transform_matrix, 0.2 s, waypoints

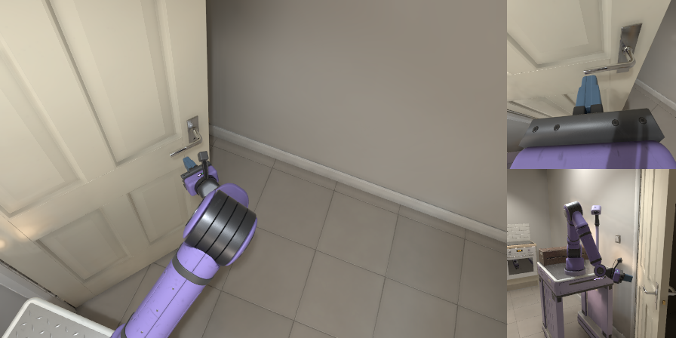R 845 29 1067, 55 79 -26, 82 -57 0, 0. Camera 301 -297 2140, 49 11 -87, 35 -93 8
matrix: 0.147 0.820 0.552 0.845 0.218 -0.572 0.791 0.029 0.965 0.004 -0.264 1.067; gripper: 0.000

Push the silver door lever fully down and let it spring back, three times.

matrix: 0.147 0.820 0.552 0.852 0.219 -0.572 0.791 0.038 0.965 0.004 -0.263 1.069
